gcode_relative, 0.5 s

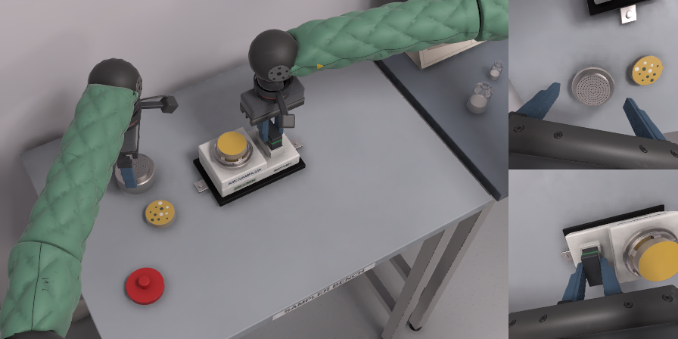R 801 95 85, 0 0 -100, 0 100 0, 23. L 883 353 69, 0 0 -100, -90 44 0, 102. Camera 116 528 1135, 49 -28 -83, -49 -87 1

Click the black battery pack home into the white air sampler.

T1 G91 G1 X-0.3 Y-0.1 Z-0.7 A0.0 B0.0 C0.0 S0.0
T2 G91 G1 X0.0 Y-0.1 Z-38.0
